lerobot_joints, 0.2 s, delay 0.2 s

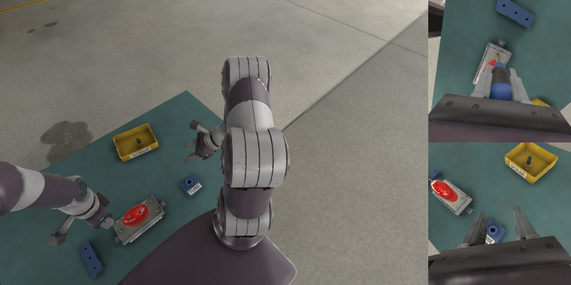R joints 41 12 59 99 83 47 14, 385 -256 179, 51 52 -69, 72 -70 1, 50. L joints -21 12 36 110 -8 21 -48, 353 88 190, 3 4 -100, 97 25 4, 30. Torso joints 873. Base. Camera -5 -49 858, 43 -38 -82, -66 -75 0
{"right_j1.pos": 40.9, "right_j2.pos": 11.7, "right_j3.pos": 58.7, "right_j4.pos": 98.7, "right_j5.pos": 83.4, "right_j6.pos": 47.0, "right_j7.pos": 14.4, "right_grip.pos": 54, "left_j1.pos": -20.8, "left_j2.pos": 12.1, "left_j3.pos": 36.0, "left_j4.pos": 110.3, "left_j5.pos": -7.7, "left_j6.pos": 21.2, "left_j7.pos": -47.7, "left_grip.pos": 32, "t1.pos": 872.5, "forward.pos": 0.0, "left.pos": 0.0, "turn_left.pos": 0.0}

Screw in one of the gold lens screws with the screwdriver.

{"right_j1.pos": 40.8, "right_j2.pos": 11.7, "right_j3.pos": 58.7, "right_j4.pos": 98.7, "right_j5.pos": 83.4, "right_j6.pos": 47.0, "right_j7.pos": 14.5, "right_grip.pos": 54, "left_j1.pos": -19.8, "left_j2.pos": 13.7, "left_j3.pos": 32.9, "left_j4.pos": 113.8, "left_j5.pos": -5.4, "left_j6.pos": 16.9, "left_j7.pos": -102.8, "left_grip.pos": 22, "t1.pos": 872.2, "forward.pos": 0.0, "left.pos": 0.1, "turn_left.pos": 0.0}
